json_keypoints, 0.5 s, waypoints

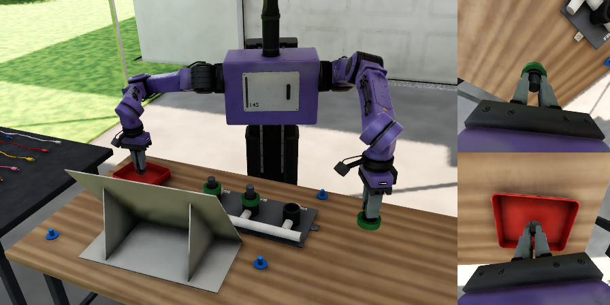R 310 -456 66, -1 0 -100, -20 -98 0, 11. L 672 251 161, 0 0 -100, -99 -12 0, 23. Base. Camera 1519 24 799, -86 -12 -49, -10 99 -6
{"right": {"points": [311.5, -456.5, 185.9, 313.6, -440.8, 65.9, 307.3, -471.5, 65.8]}, "left": {"points": [671.8, 251.0, 280.7, 650.5, 248.0, 160.7, 692.8, 253.3, 160.6]}, "base": [0.0, 0.0, 0.000]}

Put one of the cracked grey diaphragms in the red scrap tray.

{"right": {"points": [310.4, -456.4, 155.8, 311.7, -446.2, 35.9, 307.6, -465.8, 35.8]}, "left": {"points": [671.6, 250.4, 280.4, 656.5, 248.6, 160.4, 687.3, 252.3, 160.5]}, "base": [-0.1, 0.0, 0.000]}
